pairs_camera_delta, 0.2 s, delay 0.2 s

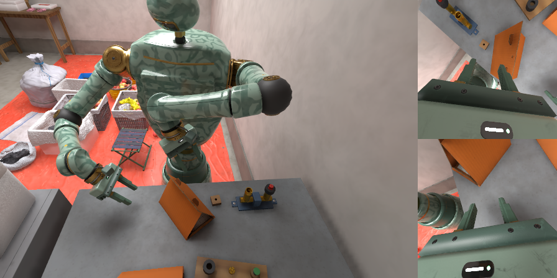R -279 198 705, 63 61 48, -7 66 -75, 50. L -56 80 654, 35 78 53, -81 53 -25, 50. Base. Camera 709, 6 -74 -67

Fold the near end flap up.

done
